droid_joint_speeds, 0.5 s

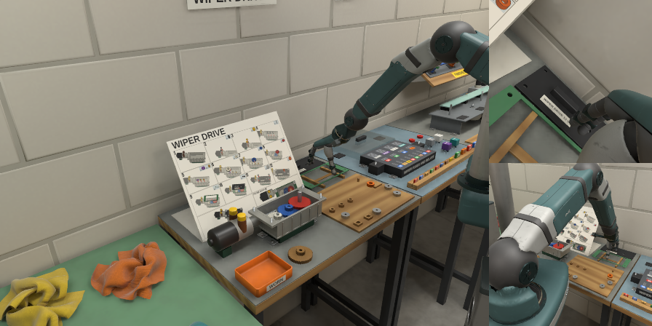R joints -71 58 83 1 -1, 270 646 899, 1 2 -100, 32 95 2, 95, tips 15 -8 124, 21 103 125, 4 102 125. Torso joints 721. Base. Camera -885 217 1472, 76 50 -41, 54 -84 -4

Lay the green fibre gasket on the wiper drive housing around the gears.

[-0.03, 0.07, -0.05, -0.01, 0.05, 0.00, 0.000, -0.012, -0.005, 0.000, 0.013, -0.005, 0.000, 0.014, -0.002, 0.000, 0.000, 0.000, 0.000]
